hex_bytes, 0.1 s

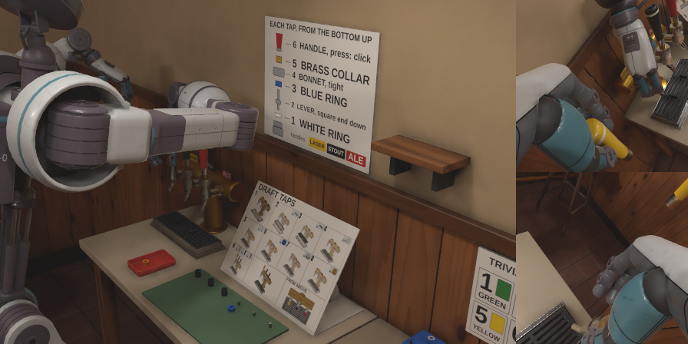R -324 700 1886, 14 99 -7, -87 16 46, 48, tips 23 19 154, 34 87 154, 9 87 155. L -504 537 2015, 0 100 1, -100 0 -5, 20, tips 22 -34 153, 34 -75 155, 9 -74 154. Camera 947, 0 37 93, 100 0 0

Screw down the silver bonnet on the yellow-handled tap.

7C98637F08008007FFB307FD8157F780080080080080080080280C8008008007FFF5B800800800800800800800800800
